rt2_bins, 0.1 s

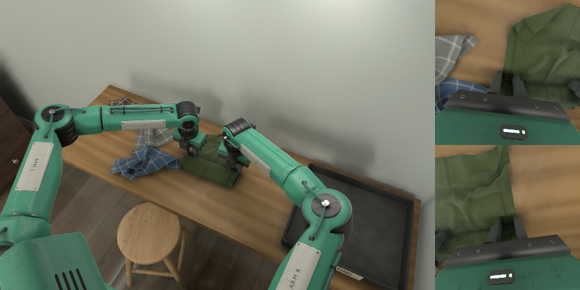R 673 6 15, 0 -1 -100, 1 -100 1, 28. L 664 178 15, 1 -1 -100, 0 -100 1, 25. Base. Camera 133 -191 927, 53 26 -80, 44 -90 0

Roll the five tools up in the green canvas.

0 128 128 128 128 128 128 190 128 128 128 128 128 128 198 128 128 128
